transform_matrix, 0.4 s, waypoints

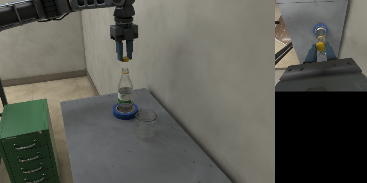R 688 -441 265, 2 -1 -100, 81 -59 2, 31. Camera -74 -826 560, 81 35 -47, 40 -92 1
matrix: 0.591 0.806 0.015 0.688 0.806 -0.591 -0.007 -0.441 0.003 0.017 -1.000 0.265; gripper: 0.031

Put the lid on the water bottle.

matrix: 0.591 0.806 0.015 0.690 0.806 -0.591 -0.007 -0.440 0.003 0.016 -1.000 0.238; gripper: 0.000
